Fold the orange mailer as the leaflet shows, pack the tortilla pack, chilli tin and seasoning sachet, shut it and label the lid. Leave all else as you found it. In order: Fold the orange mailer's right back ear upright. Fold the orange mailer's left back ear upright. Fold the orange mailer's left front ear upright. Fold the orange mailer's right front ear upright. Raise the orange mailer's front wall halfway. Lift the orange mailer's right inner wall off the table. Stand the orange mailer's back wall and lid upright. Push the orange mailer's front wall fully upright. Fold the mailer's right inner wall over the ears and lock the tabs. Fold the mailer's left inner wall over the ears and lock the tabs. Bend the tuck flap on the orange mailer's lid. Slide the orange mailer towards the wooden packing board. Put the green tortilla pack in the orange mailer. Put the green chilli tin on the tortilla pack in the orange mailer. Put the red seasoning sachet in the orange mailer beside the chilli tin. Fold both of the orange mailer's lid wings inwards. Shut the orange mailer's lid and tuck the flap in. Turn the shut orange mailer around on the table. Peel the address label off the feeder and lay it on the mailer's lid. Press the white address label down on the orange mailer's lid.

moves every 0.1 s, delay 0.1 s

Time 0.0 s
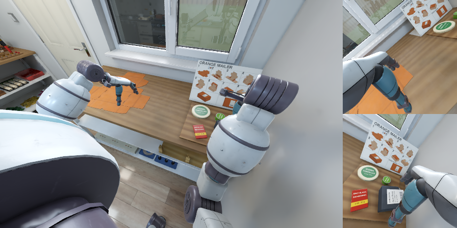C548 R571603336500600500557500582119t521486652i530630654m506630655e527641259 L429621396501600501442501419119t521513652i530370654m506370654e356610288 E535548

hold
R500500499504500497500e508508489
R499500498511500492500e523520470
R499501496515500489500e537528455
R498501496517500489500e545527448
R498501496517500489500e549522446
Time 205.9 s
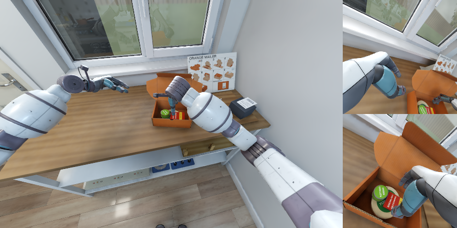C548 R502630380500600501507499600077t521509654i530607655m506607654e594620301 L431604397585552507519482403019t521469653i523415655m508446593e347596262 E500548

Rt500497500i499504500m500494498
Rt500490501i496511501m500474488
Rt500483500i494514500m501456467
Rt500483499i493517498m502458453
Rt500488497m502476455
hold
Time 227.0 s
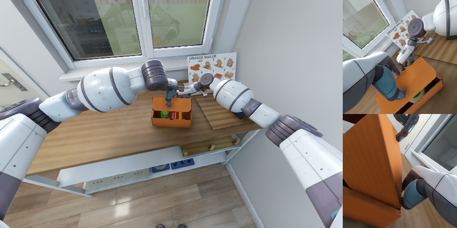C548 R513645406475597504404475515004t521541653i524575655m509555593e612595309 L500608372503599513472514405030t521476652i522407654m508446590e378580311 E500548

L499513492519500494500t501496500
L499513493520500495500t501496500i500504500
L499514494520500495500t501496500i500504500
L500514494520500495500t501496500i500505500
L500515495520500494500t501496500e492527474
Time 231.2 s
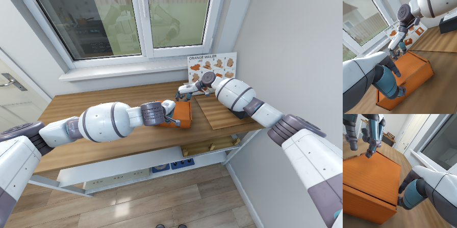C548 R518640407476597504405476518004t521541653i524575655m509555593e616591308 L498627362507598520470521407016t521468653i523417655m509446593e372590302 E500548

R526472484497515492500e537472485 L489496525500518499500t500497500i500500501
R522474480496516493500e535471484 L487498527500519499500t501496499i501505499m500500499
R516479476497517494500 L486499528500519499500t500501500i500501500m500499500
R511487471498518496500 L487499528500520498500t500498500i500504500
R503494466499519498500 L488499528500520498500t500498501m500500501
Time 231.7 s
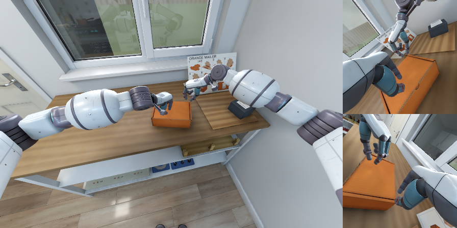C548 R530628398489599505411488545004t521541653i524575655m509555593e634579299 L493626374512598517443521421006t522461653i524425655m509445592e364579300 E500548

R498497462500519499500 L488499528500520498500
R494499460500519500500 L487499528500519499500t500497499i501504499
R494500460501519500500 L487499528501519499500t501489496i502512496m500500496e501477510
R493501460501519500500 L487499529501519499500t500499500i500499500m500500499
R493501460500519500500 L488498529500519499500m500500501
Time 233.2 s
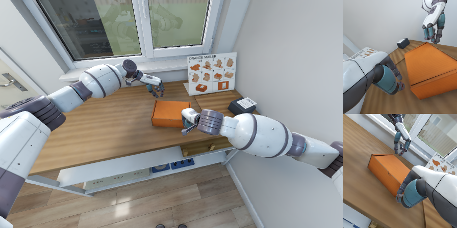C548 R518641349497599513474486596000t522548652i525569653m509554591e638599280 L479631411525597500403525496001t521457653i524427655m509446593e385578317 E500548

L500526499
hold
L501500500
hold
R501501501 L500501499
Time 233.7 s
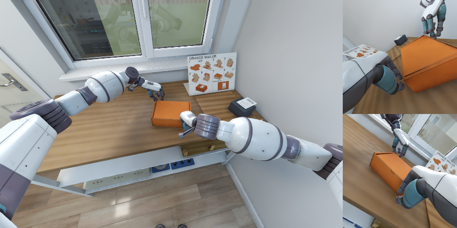C548 R518642349497599514474486596000t521543653i524573655m509554593e638599281 L479639411524597500403524496001t521457653i524427655m509446593e386581317 E500548

R503502504 L502501497
R505503508 L503502493
R505503508 L503503492
R503501507 L500502493
R506500510500499500500e504493501 L494501491
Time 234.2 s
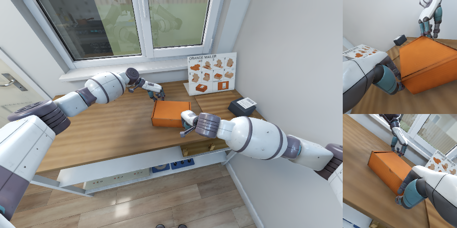C548 R520643351497599514474486596000t521543653i524572654m509554593e638598280 L480640409524597500403524496001t521457653i524427655m509446593e384582315 E500548

R511500515500497500500e508488500 L489500486
R515500518500496500500i499503501e511485497 L485501483
R517500518500495500500 L485500482t501500500
R517499521500494500500 L484499479
R517500524500494500500 L484500476500501500500
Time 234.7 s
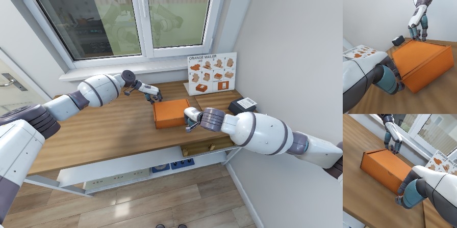C548 R527643360496599514467486593001t521543653i524573655m509554593e643592279 L473640400524597501403524496001t521457653i524426655m509446593e375582309 E500548

R515500528500493500500 L486501472e475497480
R514500530500493500500 L488500471e475495479
R511499533500492500500 L491500468i500500501e476496478
R508499535500492500500 L494499466e477497478
R503500536500492501500 L498500464e479497478
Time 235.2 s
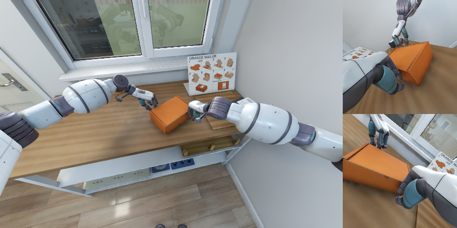C548 R533643374495599513456486589001t521543653i524574655m509554593e644586282 L468640386524597501403524497001t521457653i524426655m509446593e362580298 E500548

R500501536500492500500 L501500464e481497480
R495499535500492500500 L506499466e485497483
R491500534500492500500i500499500 L510501467i500500499e488498486
R488500532500493500500 L513500470e491498489
R487500529500493500500 L515500473e493498492
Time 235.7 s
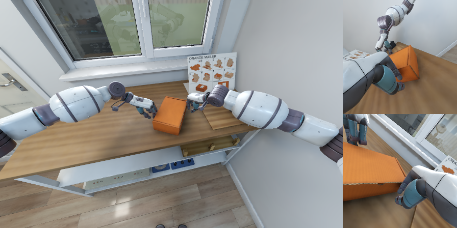C548 R531643392493599512444486582001t521543653i524573655m509554593e637584292 L470640369524597501403524497000t521457653i524428655m509446593e355578289 E500548

R485499525500493500500i500501500 L517499476
R484500521500494500500i500501500 L518500479
R484500517500495500500 L518500482i500498501
R485500514501495500500 L516500486
R486500512501496500500 L514499490
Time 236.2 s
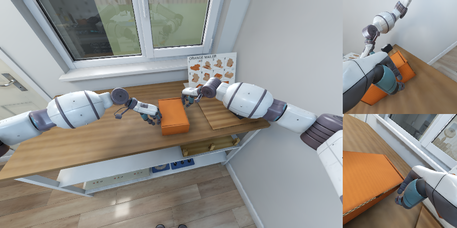C548 R523643403492599510435487575000t521543653i524573655m509554593e629583302 L478640358524597501403524497000t521457653i524427655m509446593e354578288 E500548

R489500509500497500500 L511500493
R493500504i500501500 L507500495i499498500
R497500501 L503500498
hold
R500500500
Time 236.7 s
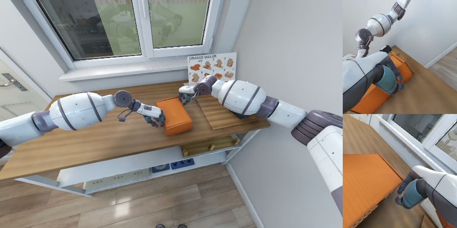C548 R519643406491599510433487573001t521543653i524573655m509554593e626583304 L482640355524597501403524497001t521457653i524427655m509446593e355579289 E500548

hold
hold
R506489502 L494488498
R512477503e509485498 L488475497t500499500i500501500e489485493
R514462502501500501500e513479498 L488461499500498500500t500497499i500503499m500500499e488478494
R513459496501501501500t500498500i500502500 L492458502500497501500t501490497i502510497m500500497e491478497
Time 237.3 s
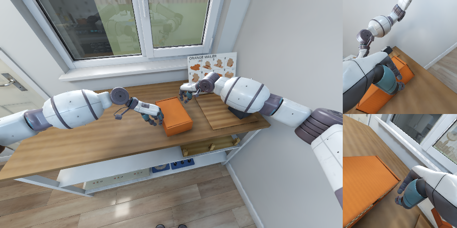C548 R523634407491599511433486573001t521543653i524574655m509554593e629579304 L478632354524597501403524496000t521456653i524427655m509445593e351574287 E500548

R521468487502505502500t500494500i499505500 L494466510499492502500t500501500i500499500m500501500e495481501
R531478479504508503500t500491500i499508500 L493478519498487504500t501495499i501505499m500500499
R540491471505510503500t500492500i499507500 L492489523497483506500t501488496i502512496m500500496
R543492468506511504500 L493489525498482506500t502481493i503519492m500500496
R544493466506512504500 L493489525498481506500t499505502i499495502m500500503
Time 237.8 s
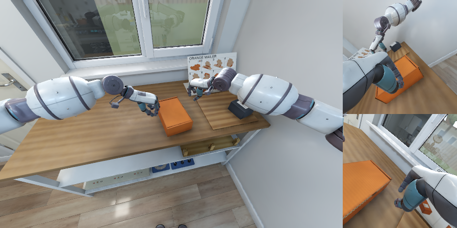C548 R538623396488597520444477580014t521534653i523582655m509555593e645575287 L474620363516599502405517474000t522449651i525434653m509446588e350565288 E500548

R543495466506512504500i500501500 L492492525498481507500t499505501i499495501m500500504
R542494467506512504500 L492491526498482507500t500503501i500496501m500499500
R539495470506511504500 L492492526498482507500t500504501i500497501m500500501e506486512
R525497481 L493492526498482506500e507486513
R510500492501502501500 L493492524498483506500t500502501
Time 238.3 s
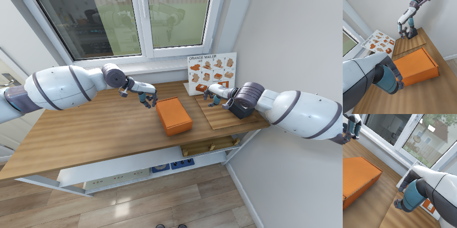C548 R558620382487594532462466586015t521533653i523583655m509555593e659572263 L470616376505600501417505444000t521455653i525428655m509446592e353559295 E500548

L494495516499488504500
L497498508
R499500501
hold
hold
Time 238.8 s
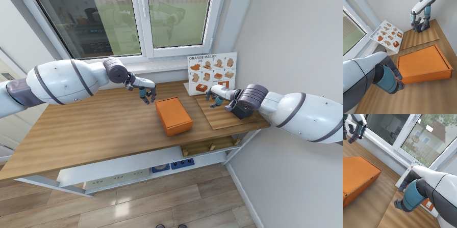C548 R558620381487594531462466586015t521533653i523583655m509555593e660572263 L468614380501600500424501435000t521456653i525428655m509446593e355558296 E500548

hold
R501501501 L500501500
L501501500
L501501499
hold
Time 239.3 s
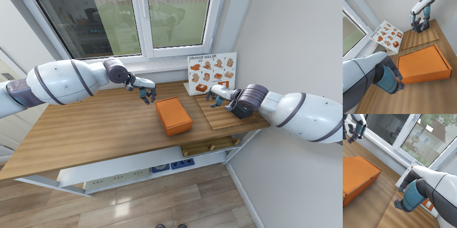C548 R558620381487594531462466586015t521533653i523583655m509555593e660572263 L469614380501600501424501436000t521456653i525428655m509446593e355558296 E500548

hold
hold
R496498507505498506500
R493495514510495511500
R496495517513494514500
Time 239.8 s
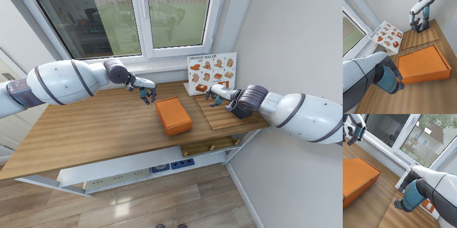C548 R556619384479591537462458582015t521533653i523583655m509555593e660573262 L469615380501600501424501436000t521456653i525428655m509446593e355558296 E500548

R501495516514496514500
R508497513514498512500e499519485
R512498509513499510500
R516497507512500509500
R520500504510501508500
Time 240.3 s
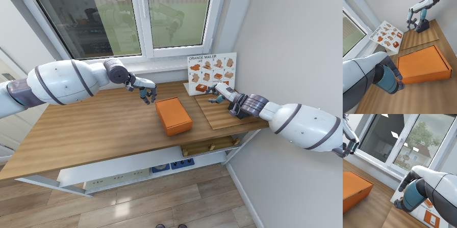C548 R559617391461575554469434569015t521533653i523583655m509555593e659583254 L469615380501600501424502436000t521456653i525428655m509446593e355558296 E500548

R523500503510502507500
R525501502510503506500
R527502500510504505500
R533503498510505505500
R539504496511506505500
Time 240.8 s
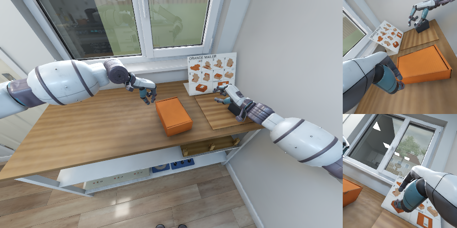C548 R575616392457559569481420557015t521533653i523583655m509555593e654602240 L469615380501600501424502436000t521456653i525428655m509446593e355558296 E500548

R545505493512508504500
R551506490512509503500 L500500500
R555507486511509502500
R556508483511510501500
R554507480510510501500
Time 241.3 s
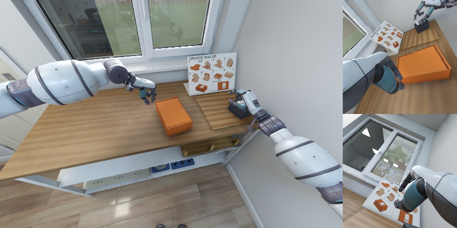C548 R601619386467542584491410542015t521533653i523583655m509555593e642621221 L469615380501600501424502436000t521456653i525428655m509446593e354558296 E500548

R553508478509510500500
R552506476509510499500e474525469
R551507475509510498500e474523472
R548509478507509498500e477519478
R544510483506507498500
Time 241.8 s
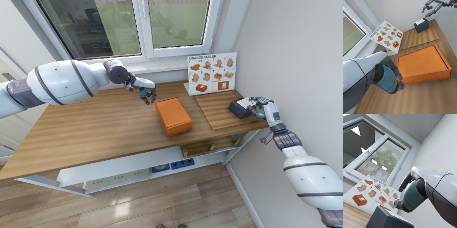C548 R625621375480532593495405531015t521533653i523583655m509555593e631631206 L469614380501600501424502436000t521456653i525428655m509446593e354558296 E500548

R539515491505506499500
R533519500
R527523507501502500500
R524524511
R516519509500501500500
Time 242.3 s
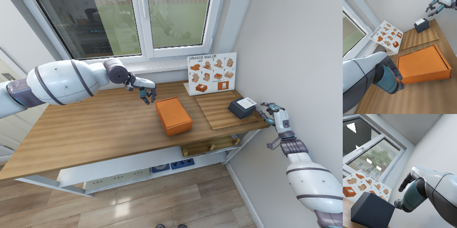C548 R641631375485527595495404527015t521533653i523583655m509555593e628634209 L469615380501600501424501436000t521456653i525428655m509446593e354558296 E500548

R507509505
hold
hold
hold
hold
